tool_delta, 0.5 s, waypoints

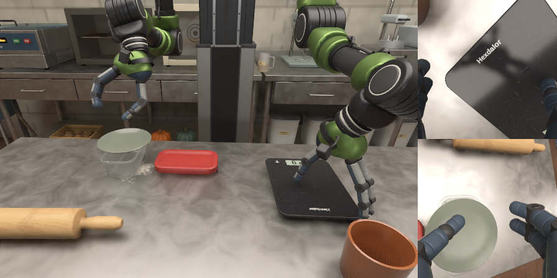R -232 211 562, -44 79 -44, -89 -44 9, 53, tips 0 -36 145, 12 34 147, -12 34 147. L 250 337 408, -1 100 -9, -60 6 80, 126, tips 0 75 145, 12 -74 147, -12 -74 147. Camera 387, 0 46 89, 100 0 0

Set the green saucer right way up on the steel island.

R459426465476491467501t500499500i500501500m500501500 L500500500500500500500
